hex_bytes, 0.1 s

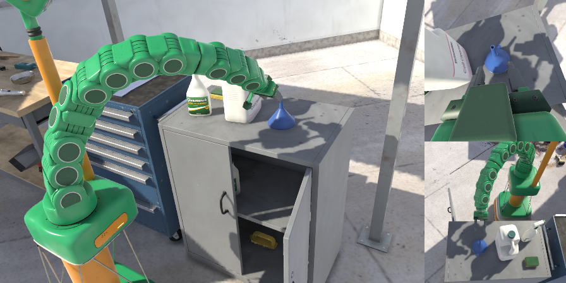R 162 636 1292, 42 71 57, 80 1 -60, 52. Camera 1693, -6 53 85, 99 11 0

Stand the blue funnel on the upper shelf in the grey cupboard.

7A281384B8008087DD731
